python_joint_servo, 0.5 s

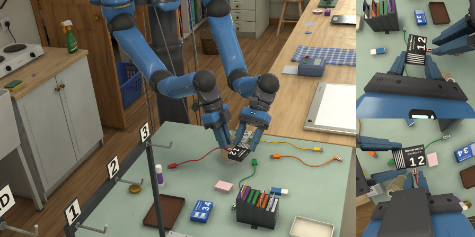R joints -17 59 58 5 -99 -21, 740 13 130, 26 18 -95, 64 -77 3, 16. L joints -2 45 73 33 -86 137, 756 76 117, 43 -56 -71, -79 -61 0, 50. Torso joints 606. Base. Camera 1882 -352 916, -86 16 -49, 24 97 -9
right.servo_j([-0.304, 1.025, 1.012, 0.094, -1.724, -0.371])
right.gripper.move(0.016)
left.servo_j([-0.027, 0.783, 1.278, 0.577, -1.510, 2.386])
left.gripper.move(0.050)
torso.move(0.606)
base.move(0.000, 0.000, 0.000)

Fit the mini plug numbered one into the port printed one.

right.servo_j([-0.280, 0.827, 1.450, 0.017, -1.817, -0.397])
right.gripper.move(0.047)
left.servo_j([-0.026, 0.783, 1.279, 0.579, -1.509, 2.385])
left.gripper.move(0.039)
